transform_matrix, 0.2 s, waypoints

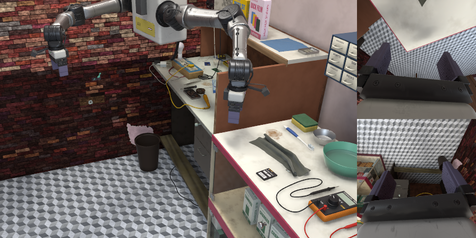R 601 92 1031, 0 0 -100, 0 -100 0, 94. L 191 856 1018, 0 0 -100, 76 65 0, 94. Base. Camera 1038 1730 1667, -49 -72 -49, -83 56 0
right matrix: 1.000 -0.001 0.000 0.601 -0.001 -1.000 0.000 0.092 0.000 0.000 -1.000 1.031; gripper: 0.094
left matrix: -0.650 0.760 -0.003 0.191 0.760 0.650 -0.002 0.856 0.001 -0.003 -1.000 1.018; gripper: 0.094
base: 0.000 0.000 0.000

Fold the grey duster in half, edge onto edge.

left matrix: -0.753 0.658 -0.003 0.174 0.658 0.753 -0.002 0.868 0.001 -0.004 -1.000 1.008; gripper: 0.078
base: 0.000 0.000 -0.001
